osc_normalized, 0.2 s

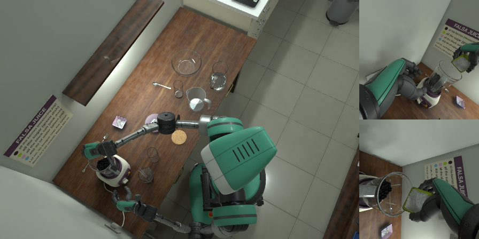R 703 -164 370, 14 -46 -88, 96 29 -1, 68, tips 15 4 124, 21 88 125, 5 86 126, -12 84 122, -28 83 109. L 576 44 334, 29 -79 -54, -94 -34 0, 38, tips 15 -20 124, 21 -73 126, 4 -74 126, -13 -74 122, -28 -76 110. Base. Camera 237 266 1794, 1 -37 -93, -100 6 -4

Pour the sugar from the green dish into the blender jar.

[-0.007, 0.012, -0.006, -0.110, -0.036, 0.003, -0.10, 0.000, 0.000, 0.000, 0.000, 0.000, 0.000, 0.000, 0.000, 0.000, 0.000, 0.000, 0.000, 0.000, 0.000, 0.000, 0.000, 0.000, 0.000, 0.000, 0.000, 0.000, 0.20, 0.000, 0.000, 0.000, 0.000, 0.000, 0.000, 0.000, 0.000, 0.000, 0.000, 0.000, 0.000, 0.000, 0.000, 0.000, 0.000, 0.000, 0.000]
